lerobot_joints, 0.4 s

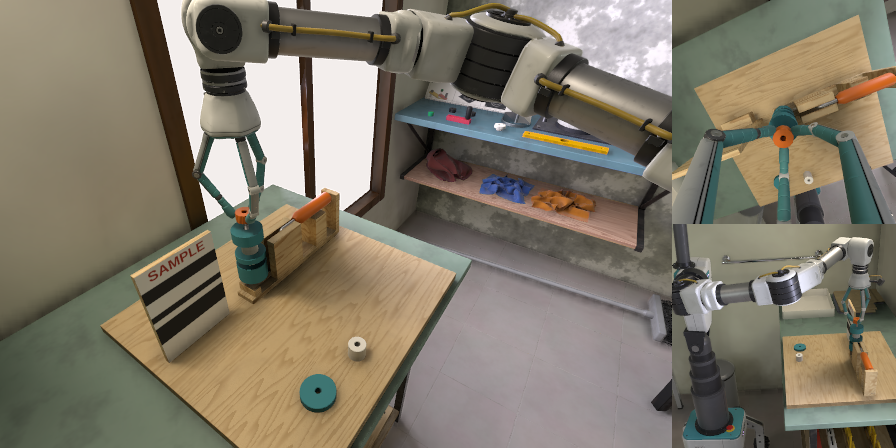R joints 105 21 -89 76 99 -96 -165, 693 -72 206, 0 0 -100, -75 -66 0, 26, tips 0 -20 198, 16 9 199, -17 10 198. Torso joints 298. Base. Camera 246 249 554, 50 -65 -57, -79 -62 1
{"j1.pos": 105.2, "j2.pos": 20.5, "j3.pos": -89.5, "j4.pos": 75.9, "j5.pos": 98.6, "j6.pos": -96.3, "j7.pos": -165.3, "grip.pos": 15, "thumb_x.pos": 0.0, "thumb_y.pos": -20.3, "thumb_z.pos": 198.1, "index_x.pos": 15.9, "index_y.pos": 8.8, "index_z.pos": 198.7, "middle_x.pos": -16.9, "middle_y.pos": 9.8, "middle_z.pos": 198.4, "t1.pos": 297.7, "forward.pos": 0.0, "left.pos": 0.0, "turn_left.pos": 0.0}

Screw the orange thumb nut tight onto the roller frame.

{"j1.pos": 104.8, "j2.pos": 21.0, "j3.pos": -90.5, "j4.pos": 76.9, "j5.pos": 98.4, "j6.pos": -94.9, "j7.pos": -156.9, "grip.pos": 6, "thumb_x.pos": 0.0, "thumb_y.pos": -9.9, "thumb_z.pos": 194.9, "index_x.pos": 0.8, "index_y.pos": -0.7, "index_z.pos": 192.8, "middle_x.pos": -1.8, "middle_y.pos": 1.3, "middle_z.pos": 192.9, "t1.pos": 294.6, "forward.pos": 0.0, "left.pos": -0.1, "turn_left.pos": 0.0}
